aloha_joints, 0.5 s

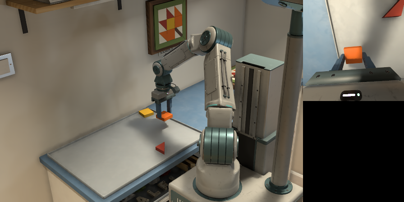R joints -37 -44 -139 95 -34 54 -1, -174 -491 81, 0 1 -100, 100 1 0, 54. Torso joints 443. Base. Camera 908 638 918, -60 -67 -44, -73 68 -5
[-0.641, -0.775, -2.429, 1.654, -0.597, 0.951, -0.010, 0.50, 0.443, 0.000, 0.000, 0.000]

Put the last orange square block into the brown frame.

[-0.648, -0.769, -2.457, 1.649, -0.575, 0.942, -0.027, 0.45, 0.443, 0.000, 0.000, 0.000]
